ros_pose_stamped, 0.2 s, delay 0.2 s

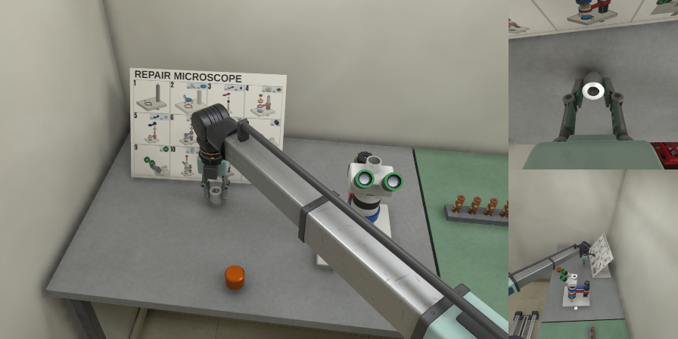R 683 -681 43, 0 0 -100, -100 1 0, 32. Base. Camera 486 142 891, 9 -73 -67, -99 -12 1
pose: {position: {x: 0.6830, y: -0.6805, z: 0.0431}, orientation: {x: -0.705, y: 0.709, z: -0.001, w: 0.000}}
gripper: {position: 0.0323}
base: {forward: 0.0000, left: 0.0000, turn_left: 0.000}

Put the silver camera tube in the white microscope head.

pose: {position: {x: 0.6711, y: -0.6774, z: 0.0897}, orientation: {x: -0.705, y: 0.709, z: -0.001, w: 0.000}}
gripper: {position: 0.0225}
